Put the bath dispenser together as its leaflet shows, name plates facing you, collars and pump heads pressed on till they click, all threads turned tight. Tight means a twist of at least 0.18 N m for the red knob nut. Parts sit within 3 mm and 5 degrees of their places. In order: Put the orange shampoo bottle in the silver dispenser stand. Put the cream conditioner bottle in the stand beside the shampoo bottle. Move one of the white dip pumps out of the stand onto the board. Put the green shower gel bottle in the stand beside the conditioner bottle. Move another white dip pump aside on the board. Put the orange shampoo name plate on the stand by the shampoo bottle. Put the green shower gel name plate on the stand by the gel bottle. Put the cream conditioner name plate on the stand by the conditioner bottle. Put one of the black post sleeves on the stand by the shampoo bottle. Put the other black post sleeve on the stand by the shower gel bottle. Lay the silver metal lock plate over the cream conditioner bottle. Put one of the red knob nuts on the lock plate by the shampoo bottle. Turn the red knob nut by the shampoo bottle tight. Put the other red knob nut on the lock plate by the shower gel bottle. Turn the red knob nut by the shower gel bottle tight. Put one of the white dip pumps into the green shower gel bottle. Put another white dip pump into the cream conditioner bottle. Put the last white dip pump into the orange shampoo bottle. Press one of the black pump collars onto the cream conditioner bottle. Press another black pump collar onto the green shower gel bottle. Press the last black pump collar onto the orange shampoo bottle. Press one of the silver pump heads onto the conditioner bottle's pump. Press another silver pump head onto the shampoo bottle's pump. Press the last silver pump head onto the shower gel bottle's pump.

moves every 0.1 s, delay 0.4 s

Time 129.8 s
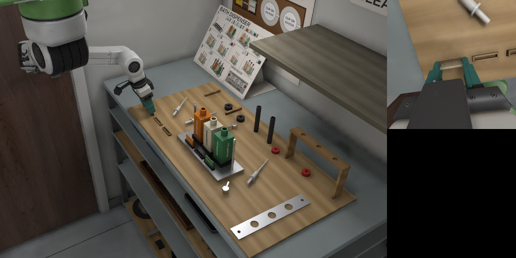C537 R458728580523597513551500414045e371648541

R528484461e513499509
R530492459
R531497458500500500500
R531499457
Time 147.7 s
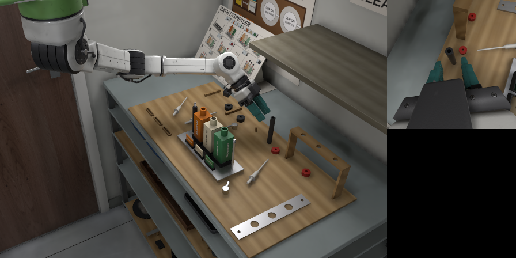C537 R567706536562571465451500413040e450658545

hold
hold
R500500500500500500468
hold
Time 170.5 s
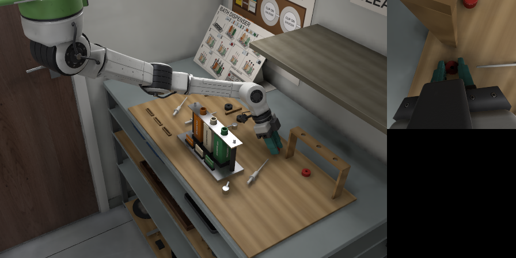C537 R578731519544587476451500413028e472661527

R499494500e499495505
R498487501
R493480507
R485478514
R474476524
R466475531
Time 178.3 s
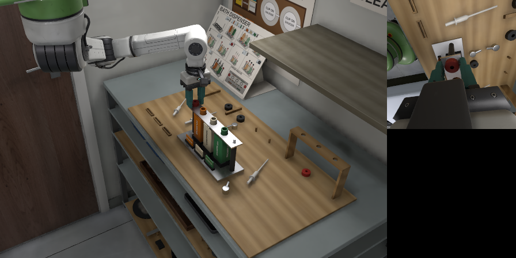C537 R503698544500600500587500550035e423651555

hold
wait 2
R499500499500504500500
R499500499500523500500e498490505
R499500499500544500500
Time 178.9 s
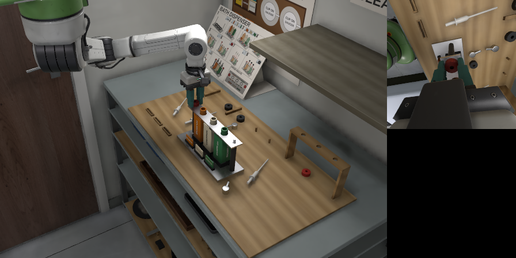C537 R504698544500600500587500550026e423651555

R499500499500555500500
R499500499500558500500e500482508
R499500499500558500500
R499500499500558501500
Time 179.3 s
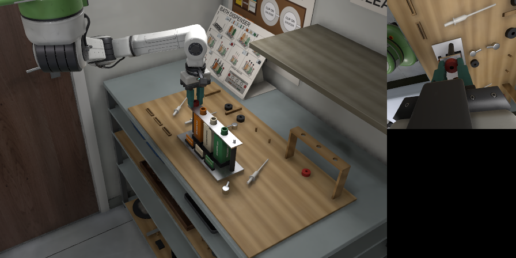C537 R504698544500600500592500538026e422650555

R499500499500558501500e502481507
R499500499500558501500
R499500499500558501500
R499500499500558501500e502484505
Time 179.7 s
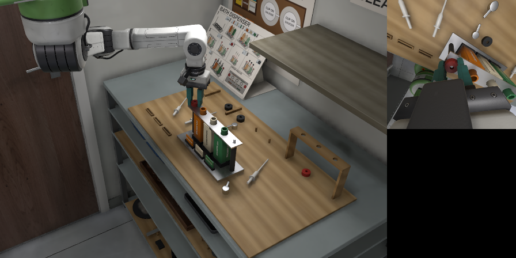C537 R504698544501600500592500460026e422643559

R499500499500558501500
R499500499500558501500
R499500499500558501500e503488503
R499500499501558500500
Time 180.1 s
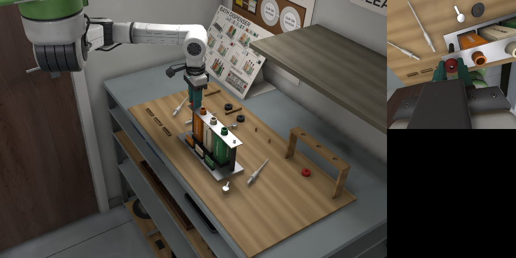C537 R504698544501600500532500405026e422636561

R499500499501558500500e503486503
R499500499500558501500
R499500499500558501500
R499500499500558500500e503488502
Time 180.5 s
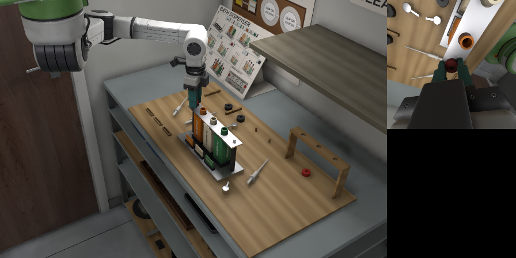C537 R504698544500600500451500413026e423631562

R499500499500557501500
R499500499500557501500
R499500499500558500500
R499500499500558500500e503491501
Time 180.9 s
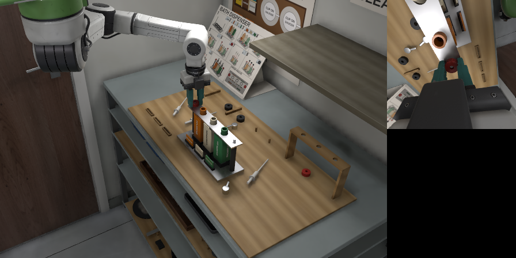C537 R504698544500600500403500477026e424626563

R499500499500558501500
R499500499500554501500e502499500
R499500499500535500500
hold
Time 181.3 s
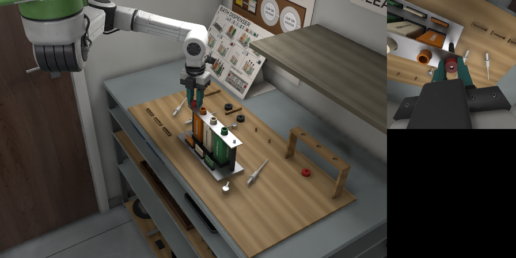C537 R504698544500600500417500556026e425622564

hold
hold
R499500499500500500510
hold
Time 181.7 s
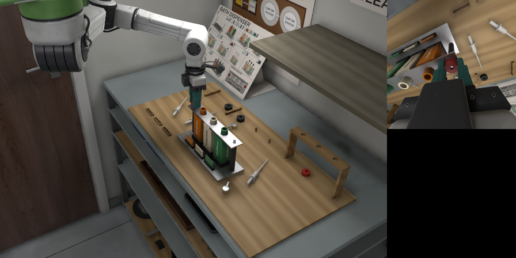C537 R504698544500600500473500596026e425621564

hold
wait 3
R500500501500488500500
R500500500500467500500
R500500500500451500500e500506499
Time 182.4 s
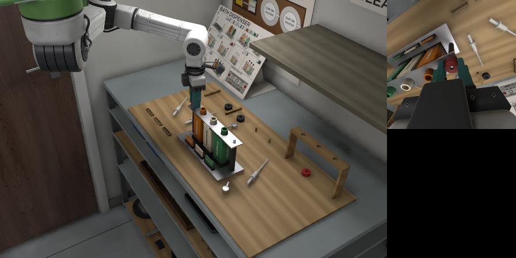C537 R503698544500600500475500597032e425621564

R500500500500445500500
R500499500500444500500
R500499500500444500500e499509498
R500500500500444500500
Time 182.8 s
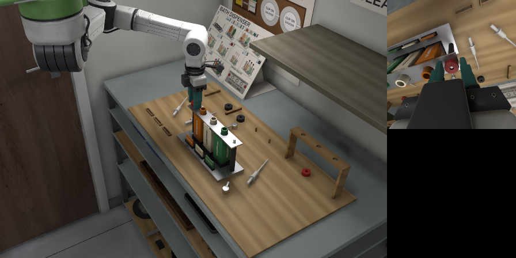C537 R503698544500600500455500589036e425622564

R500500500500444500500
R500500499500445500500e499509498
R500499500501445500500
R500500500500444500500
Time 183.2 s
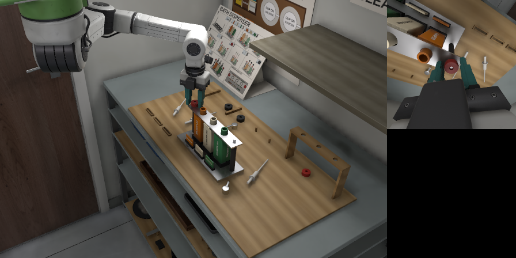C537 R503698544500600500405500530036e424626563

R500500500500444500500e498513497
R500499500500444500500
R500500499500444500500e499511497
R500500500500444500500
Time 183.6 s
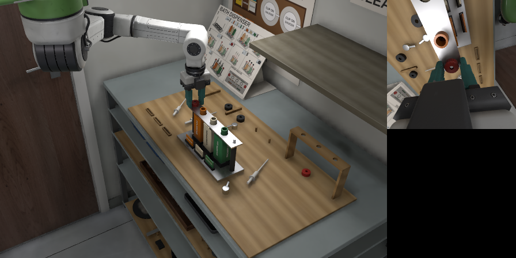C537 R503698544500600500412500452036e423630563

R499500500500445500500
R500499500500445500500e499514495
R500499499500444500500
R500500499500444500500
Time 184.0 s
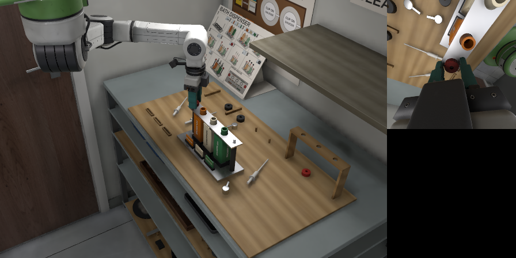C537 R504698544500600500475500403036e423635561

R500500500500445500500e499516494
R500500500500445500500
R500500500500444500500
R500500499500444500500e500510495
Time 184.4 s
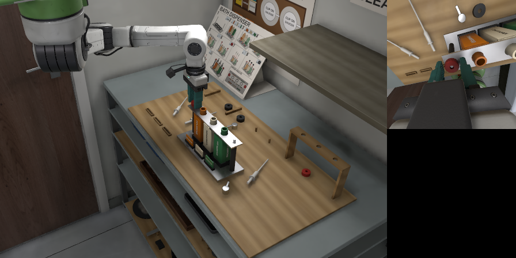C537 R503698544500600500553500415036e422642559

R500499500501444500500e500501499
R500499500501457500500
R500500499500478500500
hold
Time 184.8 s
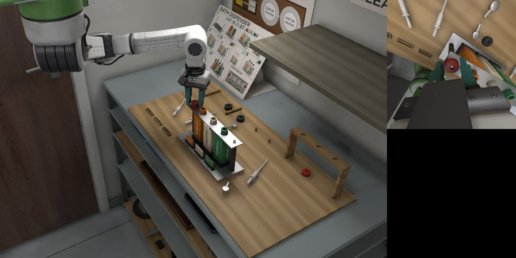C537 R503698544500600500598500480036e422649556

hold
R500499500500501500484
hold
hold
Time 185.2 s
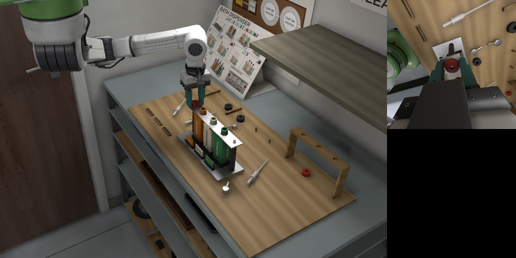C537 R503698544500600500592500539036e422651555

hold
hold
hold
hold
hold
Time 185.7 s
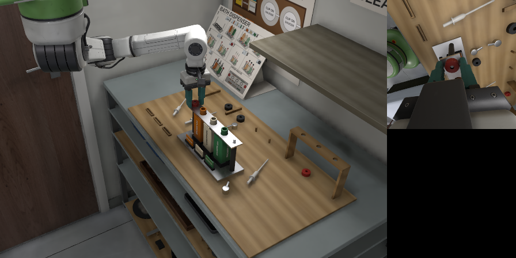C537 R503698544500600500592500539032e422651555

R499500499500512500504e498493504
R499500500500534500500
R499500500500551500500
R499500500500557500500e500482508
R499500500500557501500
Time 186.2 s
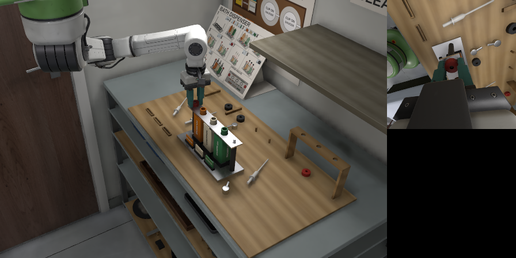C537 R504698544500600500593500537027e423651555

R499500500500557501500
R499500500500557500500e500481507
R499500500500557500500
R499500500501558501500
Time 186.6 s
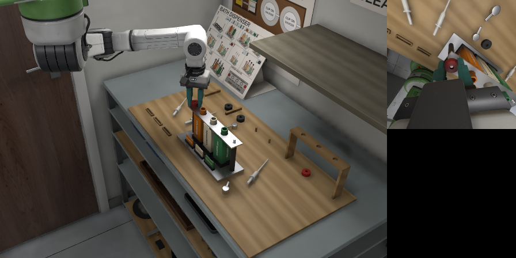C537 R504698544500600500594500467027e422645558

R500500499501558501500
R500500499500557501500e504486504
R500500500500557500500
R500500500500557500500e502485504
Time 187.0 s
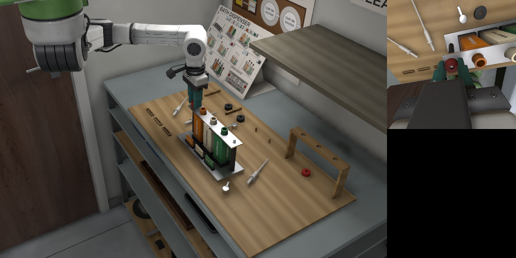C537 R504698544501600500540500408027e422638560

R500500500500557500500
R500500499500557500500
R500500499500557500500e503489502
R499500499500557500500
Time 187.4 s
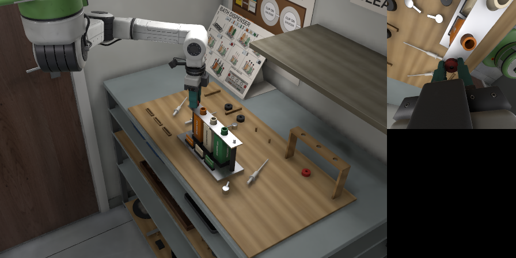C537 R503698544500600500459500409027e423632562

R499500499500557500500
R499500499500557500500e503489502
R499500499500557500500
R499500499500558501500
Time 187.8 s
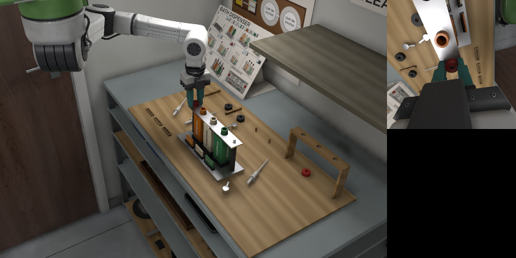C537 R504698544500600500405500469027e424627563

R499500499500558501500
R500500500500557500500
R500500500500557500500
R500500500500545500500
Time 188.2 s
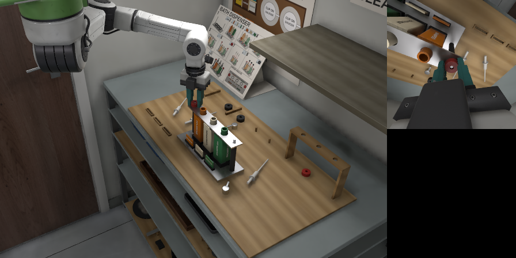C537 R504698544500600500413500549027e425623564

R500500500500523500504
hold
hold
hold
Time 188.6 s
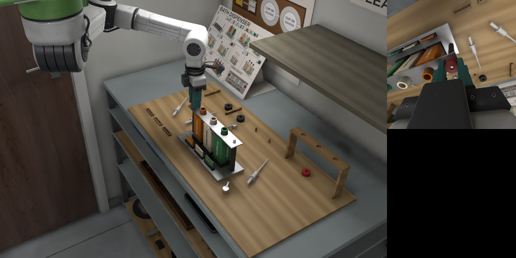C537 R503698544500600500476500597026e426621564

hold
hold
hold
R500500499500500500510
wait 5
R500499501500487500500
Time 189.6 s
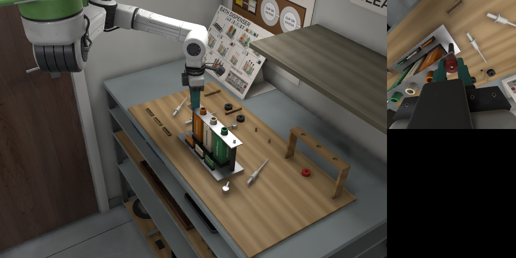C537 R503698544500600500487500599026e426621564

R500499501500465500500
R499500500500449500500
R499500499500444500500e497507499
R500499499500443500500
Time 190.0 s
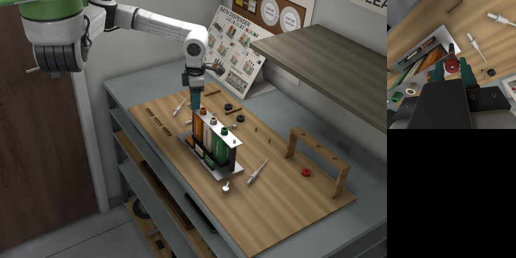C537 R503698544500600500486500599036e426621564

R500500500501443500500
R500501500501443500500e499510498
R500499500500443500500
R500499500500443500500e498510498
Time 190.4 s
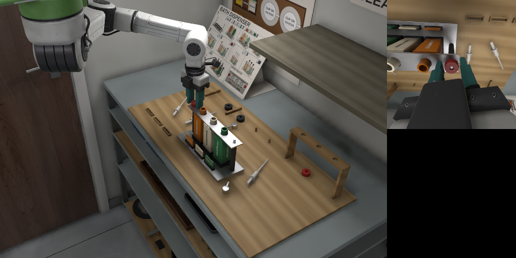C537 R503698544500600500424500565036e425624564

R500500500500443500500
R500500500500443500500e497510498
R500500500500443500500
R500499500500443500500
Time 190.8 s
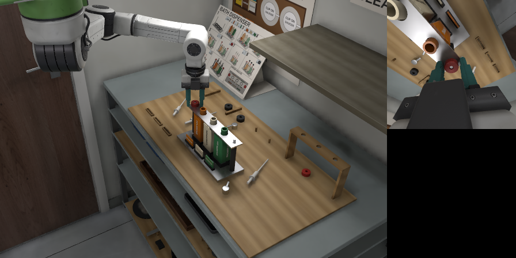C537 R503698544500600500401500488036e424628563

R500500499500443500500e498513496
R500500500501443500500
R500500499501443500500
R500500499500443500500e499515495
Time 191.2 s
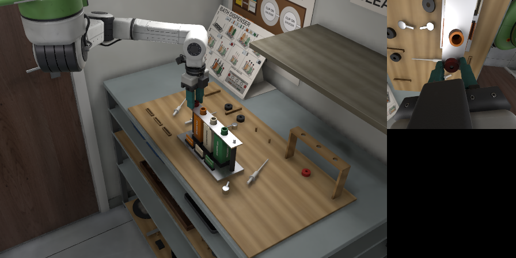C537 R503698544500600500442500418036e423633562

R500500500500443500500
R500500500500443500500
R500500500500443499500e499517493
R500499500500443499500
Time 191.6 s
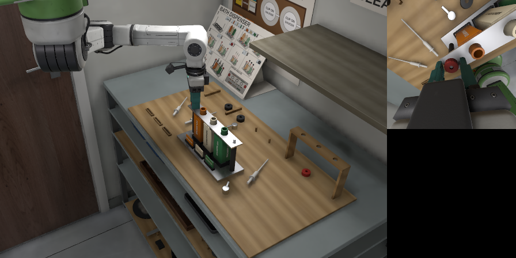C537 R503698544500600500521500402036e422639560

R500499500500443500500
R500500499500443500500e502517491
R500500499500443500500
R500500500500455500500e501507496
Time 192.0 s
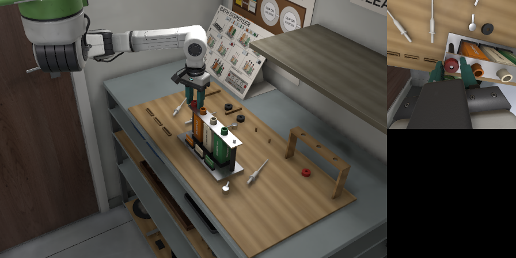C537 R503698544500600500586500450036e422646557

R500500500500477500500
hold
hold
R500500499500500500484
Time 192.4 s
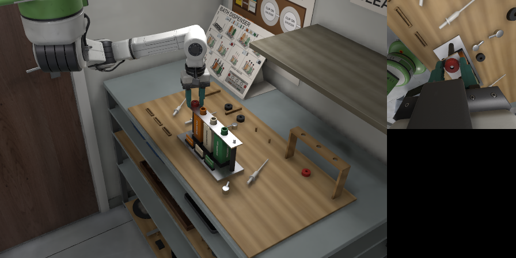C537 R503698544500600500596500528036e422653553

hold
hold
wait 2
R499499500
hold
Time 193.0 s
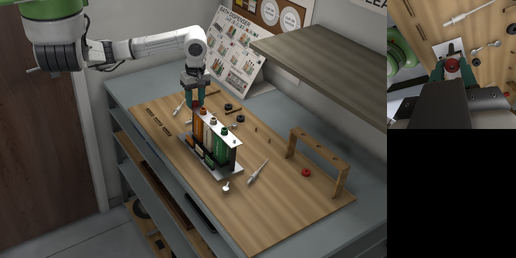C537 R503698544500600500592500540036e422654553

hold
R499499500500513500500e499485508
R499499500500535500500e499473514
R499499500500551501500
R499499500501557501500e500479509
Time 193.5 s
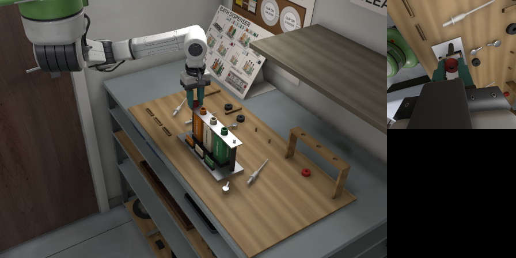C537 R504698544500600500592500540028e422654553

R499499500500557500500
R499499500500557500500e501481507
R499499500500557501500
R500499500501557501500
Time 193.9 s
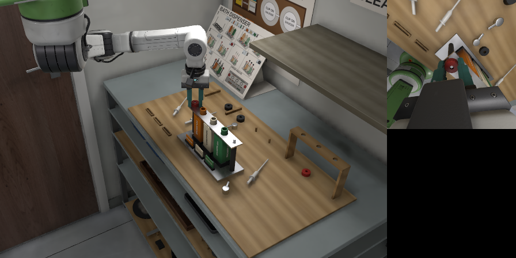C537 R504698544500600500599500488028e422646557

R500499500501557500500
R500499500500557500500
R500499500500558501500
R500499500500558500500
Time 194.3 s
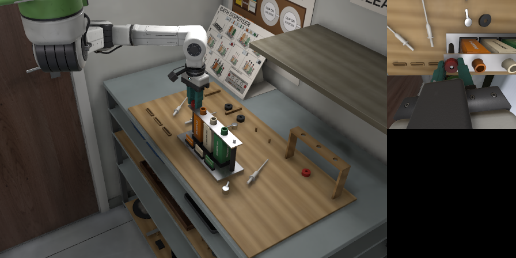C537 R503698544500600500558500419028e422639560

R500499499500557500500
R500499499500557500500e501486504
R500499499500557500500
R500499499500557500500
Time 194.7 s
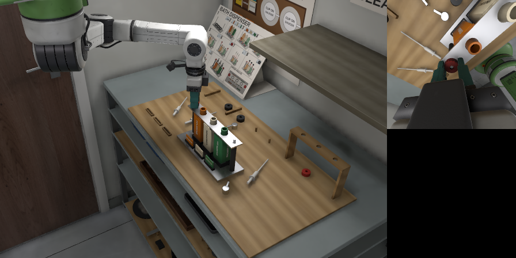C537 R503698544500600500479500402028e423634561

R500499499500557500500
R499499499500557500500e504488502
R499499499500557500500
R499499499500557500500
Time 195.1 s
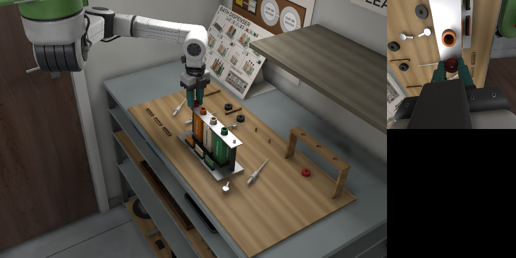C537 R503698544500600500414500450028e424629563

R499499499500558500500e502488502
R499499499500558500500
R499499499500557500500
R499499499500557500500
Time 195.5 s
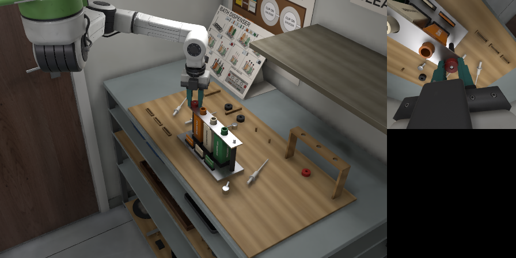C537 R504699544500600500404500529028e425625564

R499499499500545500500
R499499499500523500500e498502500
hold
hold
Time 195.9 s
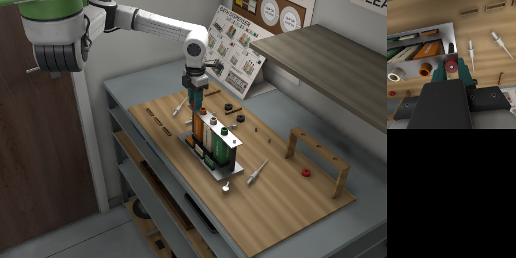C537 R504699544500600500458500591028e426621564

hold
R499499499500499500510
R499499499500499500508
hold
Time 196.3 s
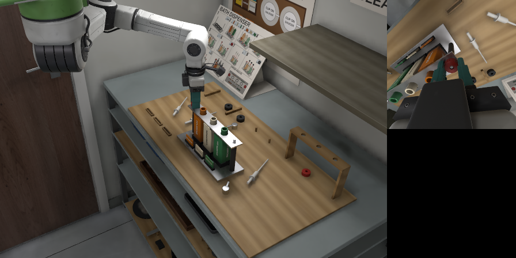C537 R504699544500600500487500599028e426621564

hold
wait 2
R499500500500488500500
R499500500500466500500
R500500500500449500500
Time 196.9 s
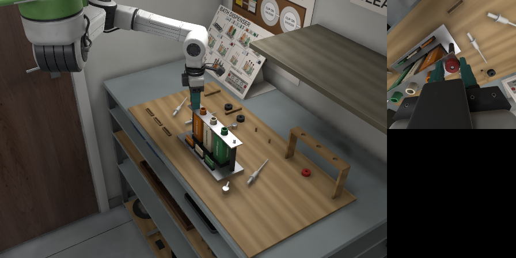C537 R504698544500600500487500599036e425621564

R500500500500443500500e499506499
R500499500500443500500
R500499500500443500500
R500500500500443500500
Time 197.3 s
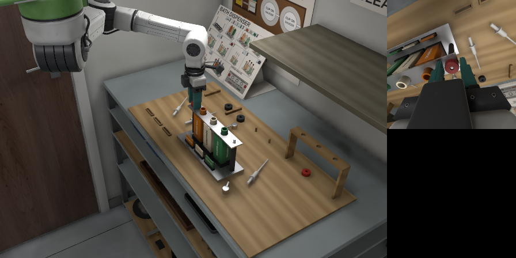C537 R503699544500600500456500590036e425623564

R500500500500443500500e499509498
R500500500500443500500
R500499500500443500500
R500500500500443500500
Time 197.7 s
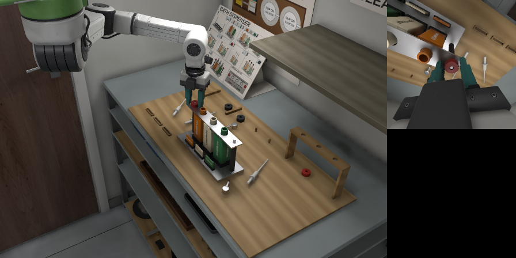C537 R503698544500600500404500528036e424626563

R500500500500443500500e498511497
R500500499500443500500
R500499500501443500500
R500500499500443500500
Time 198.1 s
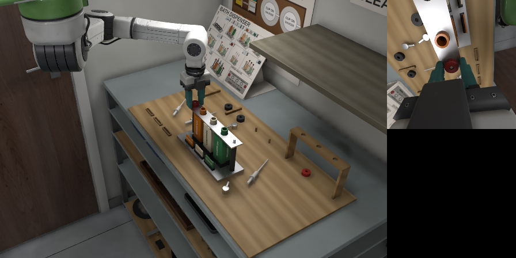C537 R503698544500600500414500448036e423631562

R500500500500443500500e499514495
R499500500500443500500
R500499500500443500500
R500500499500442500500e500517493
